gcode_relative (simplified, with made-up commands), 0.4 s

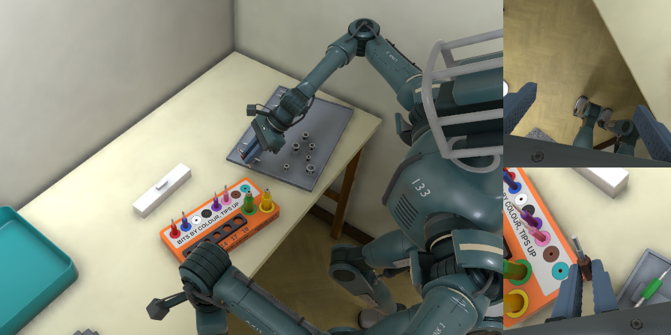R 505 -192 108, 55 27 -79, 45 -90 0, 13. L 490 351 251, 0 0 -100, 26 -97 0, 110. Base. Camera 384 666 1060, 8 -65 -76, -99 -13 1

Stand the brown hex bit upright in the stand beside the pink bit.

T1 G91 G1 X11.5 Y55.2 Z-1.5 A6.1 B-12.0 C8.1 S0.5
